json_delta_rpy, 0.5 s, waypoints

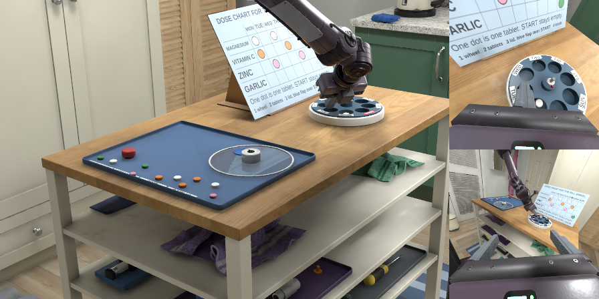R 356 -198 184, 9 97 -23, 96 -2 28, 110. L 496 255 49, 67 24 -71, 33 -94 0, 0. Base. Camera -1182 374 564, 93 9 -36, 8 -100 -4

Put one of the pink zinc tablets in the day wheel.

{"right": {"position": {"x": 0.1, "y": 0.0, "z": -0.1}}, "left": {"position": {"x": 0.3, "y": -0.2, "z": -14.0}, "rotation": {"roll": 0.0, "pitch": 0.0, "yaw": -0.1}}, "base": {"forward": -0.3, "left": 0.0, "turn_left": 0.0}}
